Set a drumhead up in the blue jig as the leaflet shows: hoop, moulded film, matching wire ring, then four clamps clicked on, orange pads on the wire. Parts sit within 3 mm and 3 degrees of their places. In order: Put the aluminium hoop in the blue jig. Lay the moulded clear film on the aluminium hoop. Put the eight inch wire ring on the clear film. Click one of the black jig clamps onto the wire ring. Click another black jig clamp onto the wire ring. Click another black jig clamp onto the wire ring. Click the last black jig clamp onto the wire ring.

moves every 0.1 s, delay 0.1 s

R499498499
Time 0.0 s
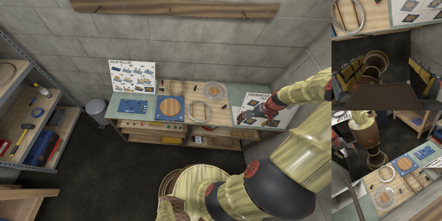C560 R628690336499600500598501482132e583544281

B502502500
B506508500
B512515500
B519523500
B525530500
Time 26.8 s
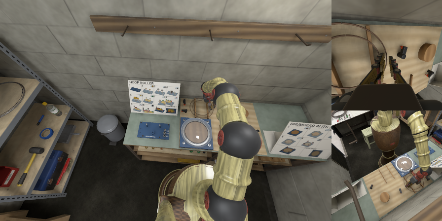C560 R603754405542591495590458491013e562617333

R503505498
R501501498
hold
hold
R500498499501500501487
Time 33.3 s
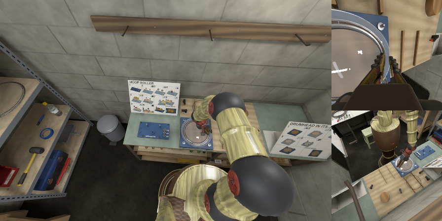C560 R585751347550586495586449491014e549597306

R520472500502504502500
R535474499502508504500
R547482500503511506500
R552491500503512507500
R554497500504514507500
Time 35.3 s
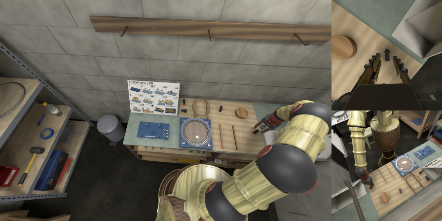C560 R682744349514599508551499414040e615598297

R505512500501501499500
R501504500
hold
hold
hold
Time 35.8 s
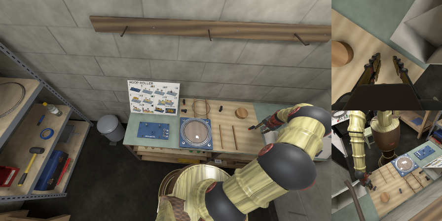C560 R685749349515599509550500414040e619604297

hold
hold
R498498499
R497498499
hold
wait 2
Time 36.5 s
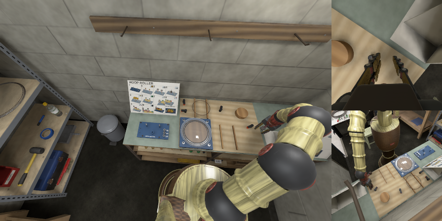C560 R685749349515598509550500414040e618604297

R495497508499502502500
R490497517497505504500
R486498526496508507500
R485500528495510509500
R488508522496508509500
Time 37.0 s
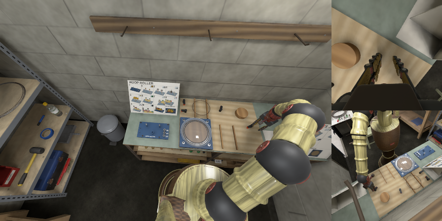C560 R681749358508600503542500409040e618607302

R492517513498505506469
R495519505500503503500
R498514501
R499506499
hold
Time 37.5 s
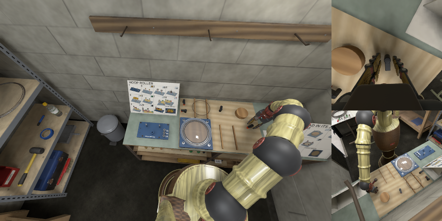C560 R678757363500600500536500407036e620619307

R499498499
hold
R499499499500500500490
R499499499500500500490
R499499499500500500490
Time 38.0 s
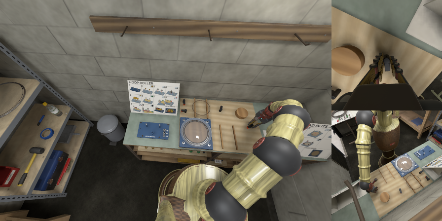C560 R678757363500600500536500407020e620619307

hold
hold
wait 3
R498488499
R496476499
R489461501500498499500
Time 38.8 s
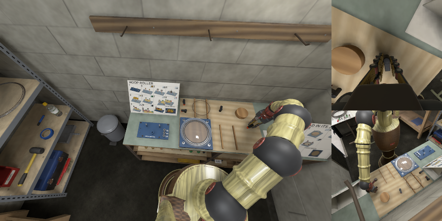C560 R678755362500600500536500407020e620618307

R477457501500497500500
R462464503500496500500
R451478504499496501500
R446489505499495501500
R445495505499495501500
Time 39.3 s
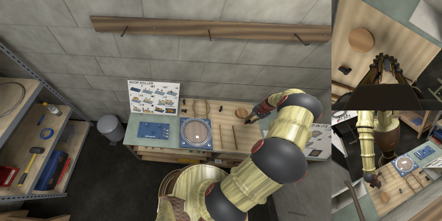C560 R661739365501600500542500409020e610599307

R444498504500495501500
R444497504500495501500
R444496504500494501500
R443497504500494501500
R443497504500495500500
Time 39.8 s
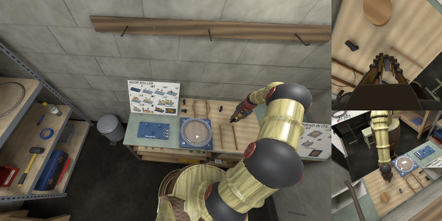C560 R628738368501600500552500414020e592589310

R444497505500495500500
R444497505500495501500
R445498504500496501500
R448499504500497501500
R453502503500497501500
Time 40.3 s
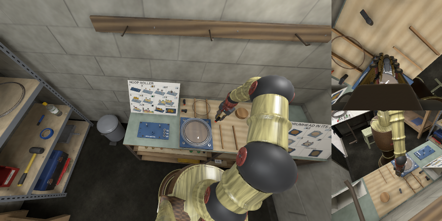C560 R600738371501600500558499419020e577584313

R464506503
R476508502
R489507500
R497503499
Re501509499
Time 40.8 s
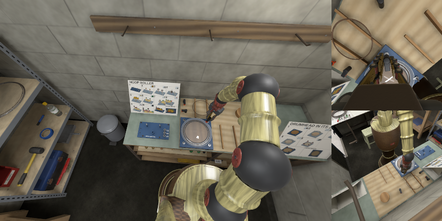C560 R588741372501600500560499420020e571585315

R501499499
hold
hold
hold
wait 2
R502498498
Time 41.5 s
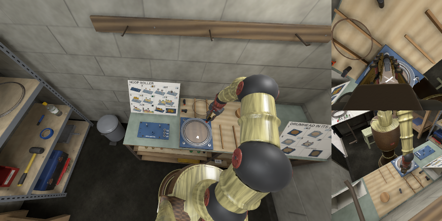C560 R588742372501600500560500420020e571586314

hold
hold
R500499499
hold
R500499499
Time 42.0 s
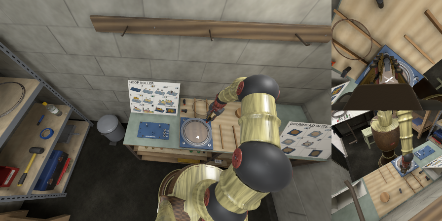C560 R589742372501600500560500420020e571586314

R498503498500500501500
R497507498
R498510498
R499510499
R500510499
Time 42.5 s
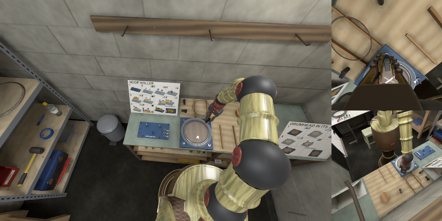C560 R588746371500600499560500420020e571588316

R500509499
R500509498
R500509498
R500507499
R500508499
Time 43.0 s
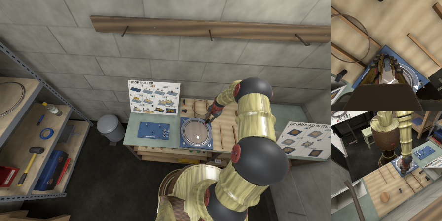C560 R588750372500600500560500420020e572592318

R500509499
R500508498
R500504498
R500500498
R500496498
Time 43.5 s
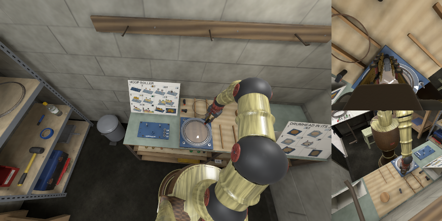C560 R588750372500600500560500420020e572593319

R500494498
R500493498
hold
hold
R500495498500499500516
R500496498
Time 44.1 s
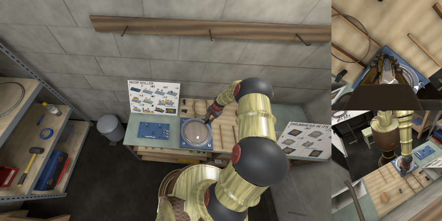C560 R588750371500600500560500420020e572592316

hold
R500496499500500501500
R500498500
hold
hold
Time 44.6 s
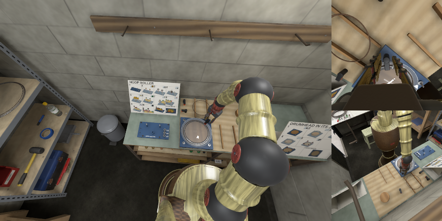C560 R588750371499600500560501420036e572592318

hold
hold
R502488500500500500504
R506478503500498500500
R518473514500493499500
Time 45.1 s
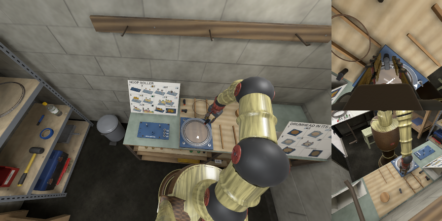C560 R588747372499600500560501420036e572591317

R530477524500488500500
R539485532500483500500
R542494534499480500500
R542498534500479499500
R542499534501480499500
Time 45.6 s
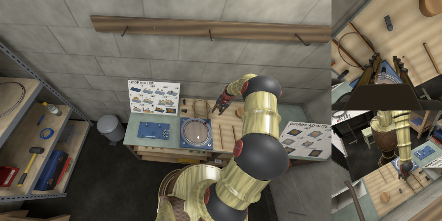C560 R608739388499600499582500443040e581594321

R539504531501482499500
R535509528501485499500
R524516519501491499500
R512518510501496499500
R503513502
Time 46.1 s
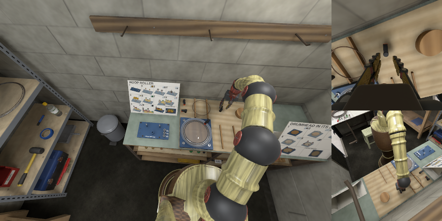C560 R623745400499600499593500463040e588608326

R500504500
R498500499
hold
R499499499
hold
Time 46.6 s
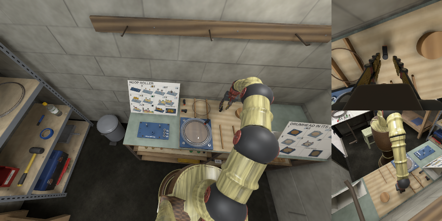C560 R624748401500600500593500463040e590611327

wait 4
R498498499
hold
hold
R499498499
hold
hold
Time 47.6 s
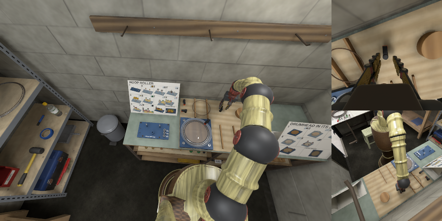C560 R624748401500600500593500463040e589611327

R497508499
R495517499500500500469
R495521499
R498515501
R499508499
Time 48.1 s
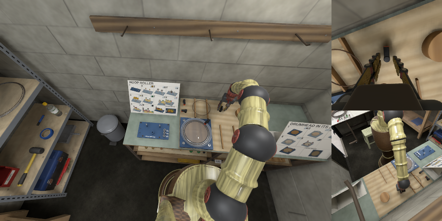C560 R622755401500600500593500463039e589616329

hold
R499498498
hold
hold
R500499500500500500490
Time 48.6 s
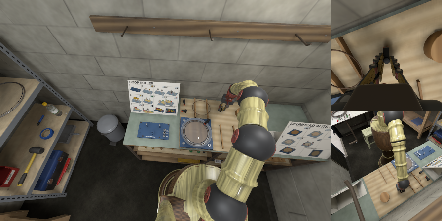C560 R622757401500600500593500463020e589618329

hold
Re499509499
R499498498
hold
hold
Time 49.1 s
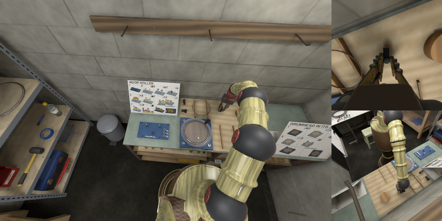C560 R622757401500600500593500463020e589618329

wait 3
R499487499
R497474498
R491461492500502500500
R481458483500504500500
R470466475500505500500
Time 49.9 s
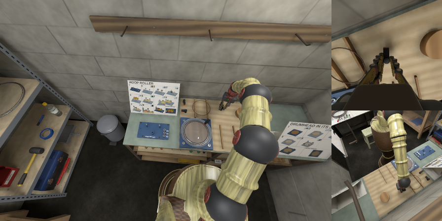C560 R621748399500600500593500462020e587610326

R461479467499506500500
R457491464499507501500
R457495464499507501500
R457498463499507501500
R457498463499508501500e478486487
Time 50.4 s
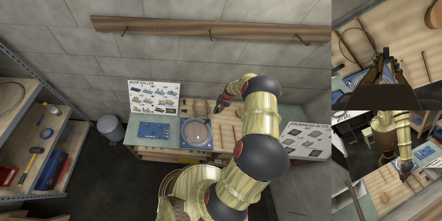C560 R602738384501600501588500452020e577590318

R456498463499508501500e478487487
R457498463499508501500e478487487
R458497464500508500500
R457498463500508501500
R457498463500507501500
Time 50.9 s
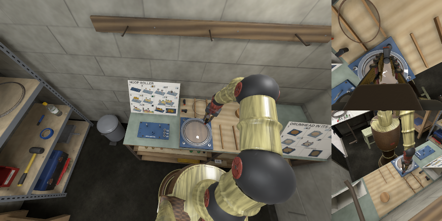C560 R576738363501600501579499438020e562579308

R458498463499507501500
R458498463499507501500
R457497464500507501500
R457498463500507501500
R458498463499506501500
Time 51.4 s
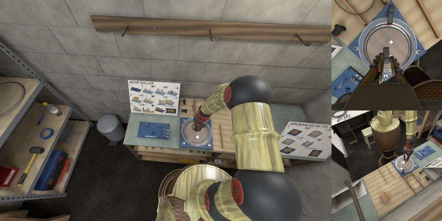C560 R555738346501600500571499429020e552574301

R461500466499505502500
R465502469500505502500
R473506476
R482508484
R491507492
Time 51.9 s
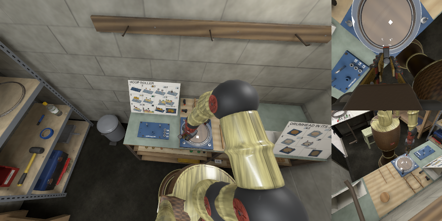C560 R536739330501600501564500423020e541571296

R498504498
hold
R501499499
hold
hold
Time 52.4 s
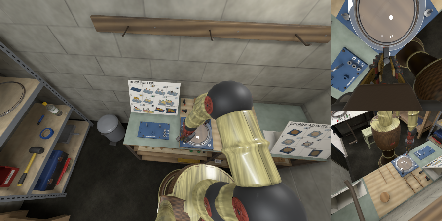C560 R534742328500600500564500423020e539573296

hold
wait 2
R502499499
hold
R502499499
hold
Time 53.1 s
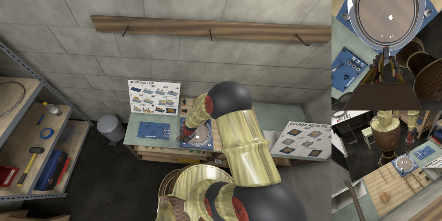C560 R534742328500600500564500423020e539573297

hold
hold
R502504497
R503510496499501500500
R503512496
R502510498
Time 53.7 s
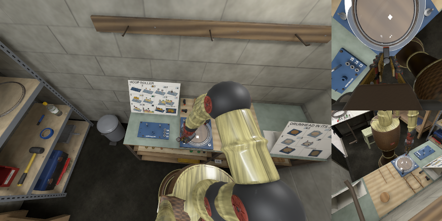C560 R535744327500600499564500423020e539575299

R501509499
R501510498
R501510498
R501508499
R501507499
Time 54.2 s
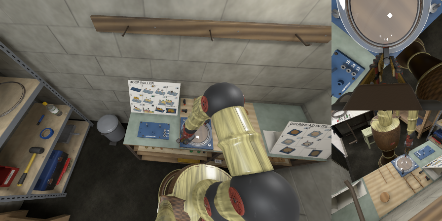C560 R535750327500600499563500423020e539580302

R501508498
hold
hold
R501504498
R501500498
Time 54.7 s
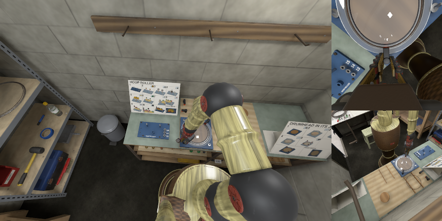C560 R535751328500600499563499423020e539581303

R501497498
R501495498
R501494498
hold
hold
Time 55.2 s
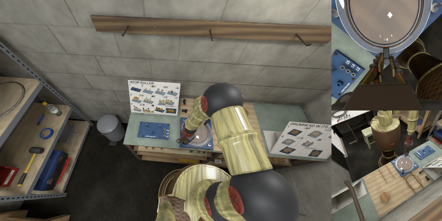C560 R535751326500600499563499423020e539580301

R501496498500500500516
R501497498
hold
hold
hold
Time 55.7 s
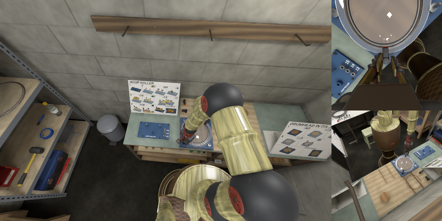C560 R535751326500600499563499423030e539580302

hold
hold
hold
hold
R501489501501500500504
R501479505501499500500
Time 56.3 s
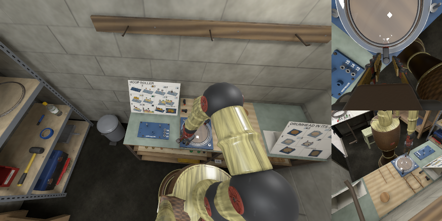C560 R535750327500600499563499423036e539579301

R503474519501495500500
R505477533501491499500
R506484546502489499500
R506493550503487499500
R506498551503486500500
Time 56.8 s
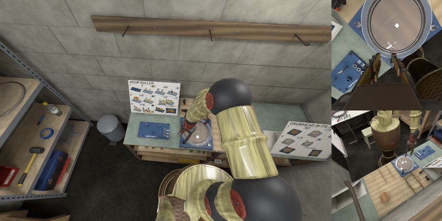C560 R536740341501600502572501430040e541574301

R506498551504485500500
R506498550504484500500
R507498550505483500500
R507498550505482500500
R506498550505482501500
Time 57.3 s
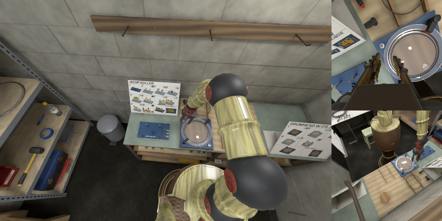C560 R540740370499600508590505457040e544582312

R506498551505483501500
R506498551505483501500
R506499550504483502500
R507499550504484502500
R506499551504485502500
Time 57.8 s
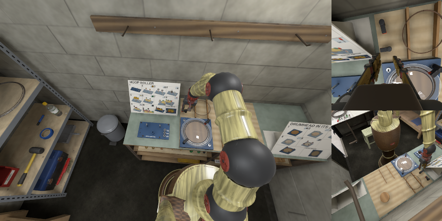C560 R542740395493599513599509485040e548590320

R505500550504486502500
R505505546504488501500
R503510540503491501500
R501515527502494501500
R499516515
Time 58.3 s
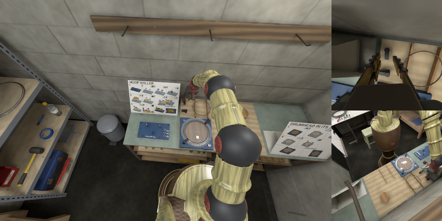C560 R545743421487598515599512510040e551605331

R499511505
R500503501
R500499499
R501499498
hold
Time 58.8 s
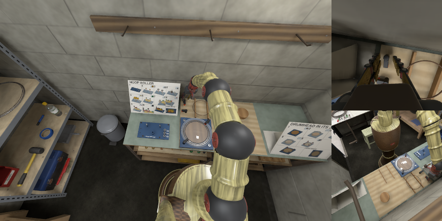C560 R544749425486598516599512512040e551612334

hold
R500498499
hold
hold
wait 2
Re500509499
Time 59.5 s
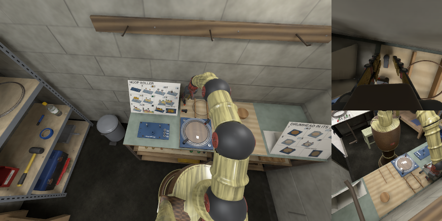C560 R544749425486598516599512512040e551612334

hold
hold
hold
R499508496500504500500
R498516496500507500469
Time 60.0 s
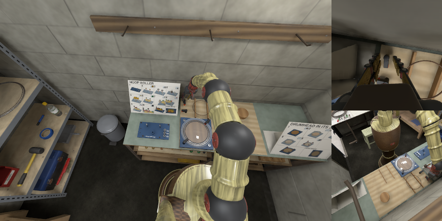C560 R544749425486598517599512511040e551612334

R498519497500507500500
R498514501500505500500
R499508499
R500502499
hold
